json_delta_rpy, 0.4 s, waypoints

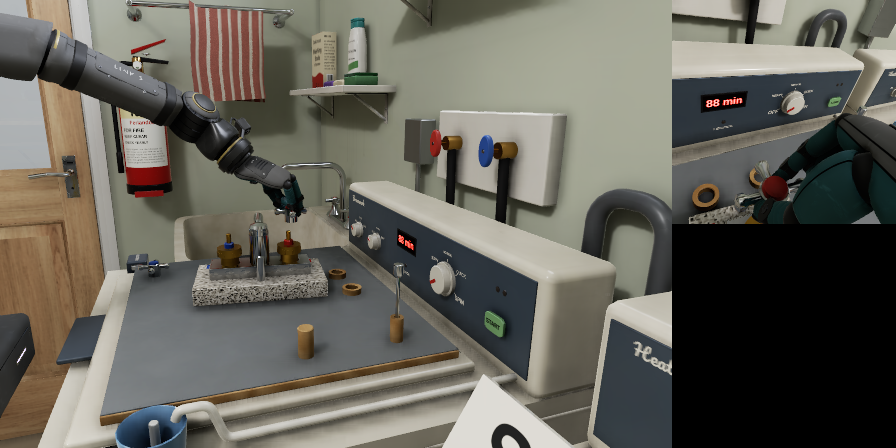R 593 159 156, 40 31 -86, 61 -79 0, 7, tips 13 25 104, 13 52 105, 5 38 53. Base. Camera 414 -615 335, 31 92 -25, 95 -32 0

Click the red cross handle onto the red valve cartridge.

{"arm": {"position": {"x": -7.5, "y": -3.7, "z": -8.2}, "rotation": {"roll": -0.1, "pitch": 0.4, "yaw": -1.1}, "grip": 0.00, "thumb": {"thumb_x": 2.4, "thumb_y": 19.0, "thumb_z": -6.5}, "index": {"index_x": 3.5, "index_y": -19.4, "index_z": -7.5}, "middle": {"middle_x": 0.0, "middle_y": 0.0, "middle_z": -1.0}}}
